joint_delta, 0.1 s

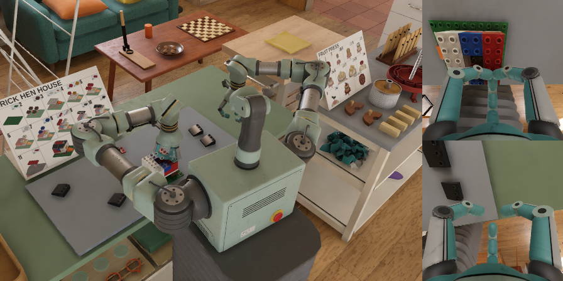R joints 110 56 -109 107 -112 102 -41, 468 -319 950, 0 0 -100, -55 -84 0, 32, tips 0 -24 132, 21 12 133, -21 12 132. L joints 93 18 -89 113 -124 110 9, 414 15 926, 3 -1 -100, 63 -77 3, 0, tips 0 8 132, 6 -4 132, -7 -4 132. Torso joints 317. Base. Camera -549 553 1965, 61 -46 -65, -56 -83 6

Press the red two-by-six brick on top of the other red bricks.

R500500500500500500500499t500500500i500500500m500500500 L495499496499495496502500t500499499i498501499m502501499 B500500500
